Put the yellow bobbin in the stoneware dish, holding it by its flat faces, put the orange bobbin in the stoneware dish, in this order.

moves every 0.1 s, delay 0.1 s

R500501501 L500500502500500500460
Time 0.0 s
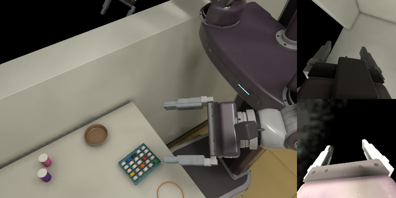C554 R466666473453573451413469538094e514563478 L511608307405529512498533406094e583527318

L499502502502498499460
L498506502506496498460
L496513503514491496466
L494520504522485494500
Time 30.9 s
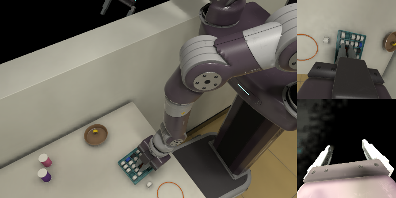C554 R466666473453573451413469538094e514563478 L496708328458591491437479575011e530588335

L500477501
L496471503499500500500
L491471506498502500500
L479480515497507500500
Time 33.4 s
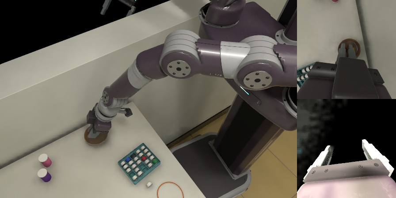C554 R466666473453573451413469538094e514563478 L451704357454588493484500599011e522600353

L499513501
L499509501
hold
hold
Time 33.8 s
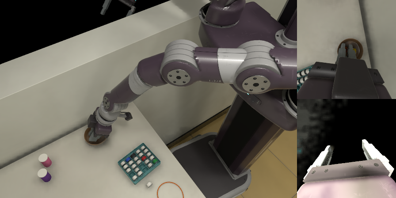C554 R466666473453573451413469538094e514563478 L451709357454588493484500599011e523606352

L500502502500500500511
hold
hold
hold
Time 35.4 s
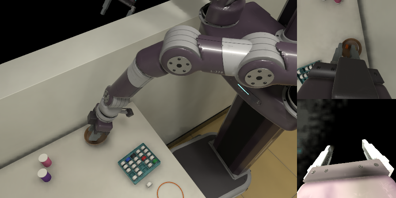C554 R466666473453573451413469538094e514563478 L453701355454588493483499599027e522596352

L541499466501487497500
Re500498498 L544500465501487497500e500477483
L545501465501486497500
L545501464501486496500
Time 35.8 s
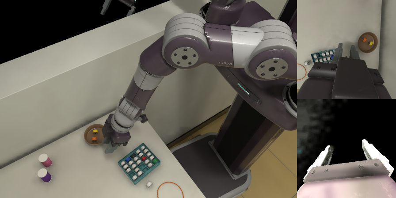C554 R466666473453573451413469538094e514563478 L468698342458590487467498594027e522585346

R500501502 L544502465501487496500
L544501464501486496500
L543501465501486496500
L542501466501487497500
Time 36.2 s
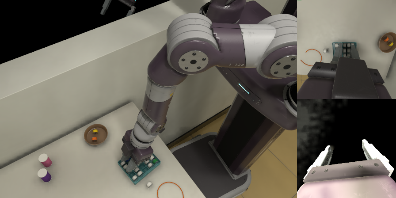C554 R466666473453573451413469538094e514563478 L488699325467593481447498585027e523579338

L537507471500489497500
L529513478500491497500
L517516488500494498500
L506514495
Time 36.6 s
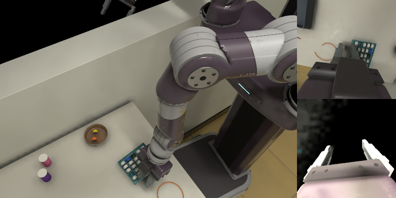C554 R466666473453573451413469538094e514563478 L502703313474594479435499576027e525579328

L501509500
L501503501
hold
hold
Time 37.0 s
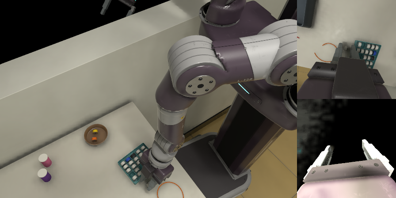C554 R466666473453573451413469538094e514563478 L502706313474594478435500576027e524583327

hold
L500504501
L500507501
L500510501
L500510501
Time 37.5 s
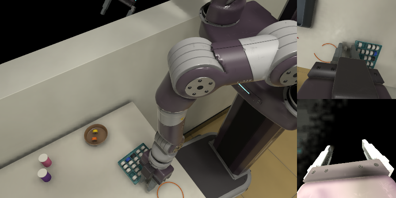C554 R466666473453573451413469538094e514563478 L502707313474594478435500576027e524584327

L499509501
L500507501
hold
hold
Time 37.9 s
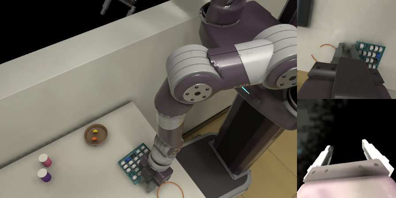C554 R466666473453573451413469538094e514563478 L502711313474594478435500576027e524588327

hold
L500500501499500500483
hold
hold
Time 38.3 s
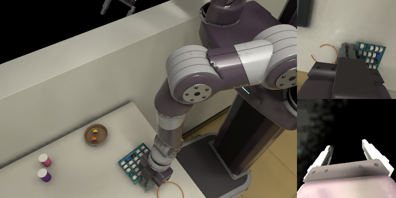C554 R466666473453573451413469538094e514563478 L502711313474594477435500576011e524588327

L500500501500500500497
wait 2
L500496501
L500491501
L500486502
L500482504
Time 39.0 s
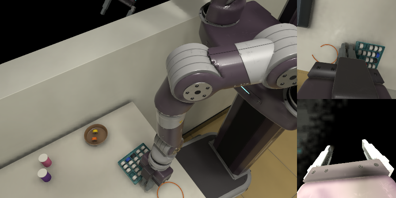C554 R466666473453573451413469538094e514563478 L502709312474594477435500576011e524586327

L497483512
L495487521
L493494528500501500500
L492499529
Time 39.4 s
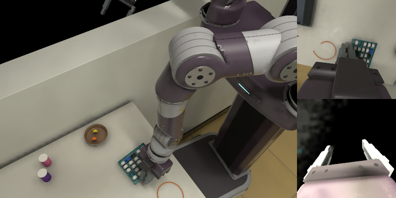C554 R466666473453573451413469538094e514563478 L501703317474594477435500576011e524580332

L494505521
L497508511
L499506504
hold
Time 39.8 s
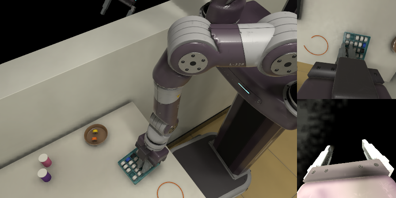C554 R466666473453573451413469538094e514563478 L499704326474594478435500576011e523581339

hold
hold
hold
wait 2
L500502501
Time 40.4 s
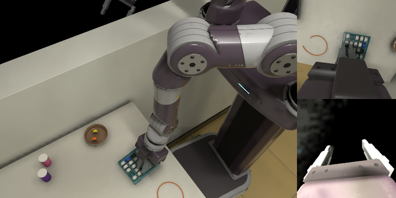C554 R466666473453573451413469538094e514563478 L499704326474594478435500576011e523582339

L499504502
L499505502
L499505501
L500506501
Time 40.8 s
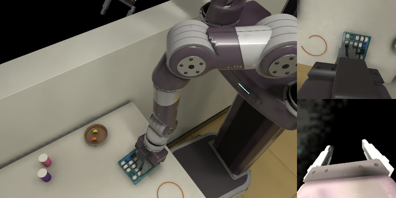C554 R466666473453573451413469538094e514563478 L498706326474594478435500576011e523583339

L500506501
L500506501
L500505501500500500508
L500504501
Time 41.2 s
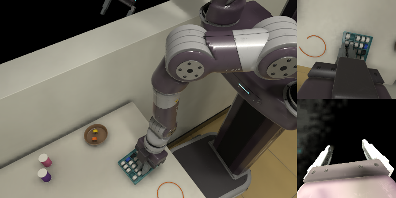C554 R466666473453573451413469538094e514563478 L499709326474594478435500576011e523586339

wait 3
L500500502
hold
hold
L500499501
L500495501
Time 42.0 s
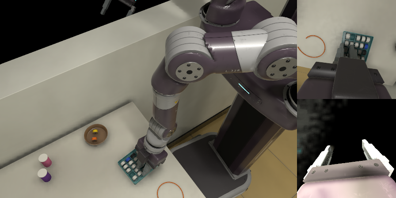C554 R466666473453573451413469538094e514563478 L499709326474594478435500576019e523587339

L500489501
L500480501
L502472501
L507468502
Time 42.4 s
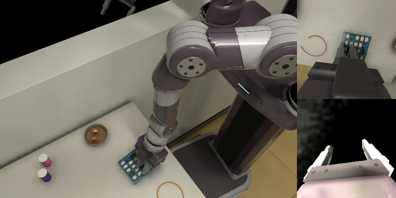C554 R466666473453573451413469538094e514563478 L499705326474594478435500576019e523582339

L513467503500500500531
L522465503
L528465503
L529468504
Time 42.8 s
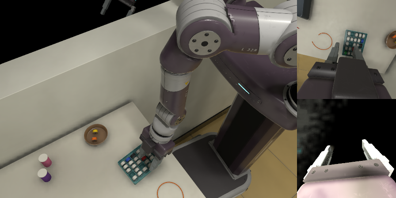C554 R466666473453573451413469538094e514563478 L504690326473594479435499576050e528568339

L526472504499500499500
L519479503
L512487502
L506494501
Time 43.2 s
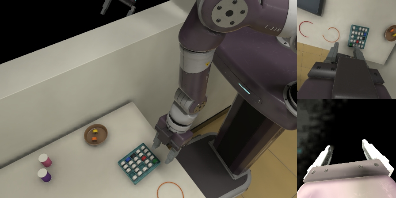C554 R466666473453573451413469538094e514563478 L514679327473594478436499577050e534555341

L503499501
hold
hold
hold
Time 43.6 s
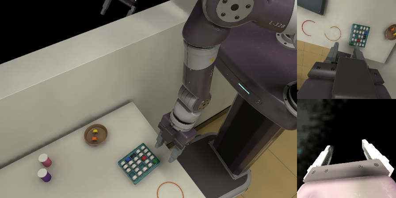C554 R466666473453573451413469538094e514563478 L516677327474594478435500576050e535554341

hold
hold
hold
hold
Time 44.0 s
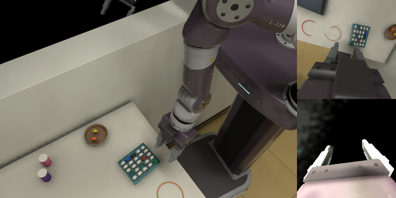C554 R466666473453573451413469538094e514563478 L516677327474594478435500576050e535554341

hold
hold
hold
hold
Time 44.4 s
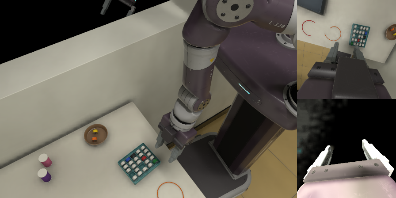C554 R466666473453573451413469538094e514563478 L516677327474594478435500576050e535554341

done
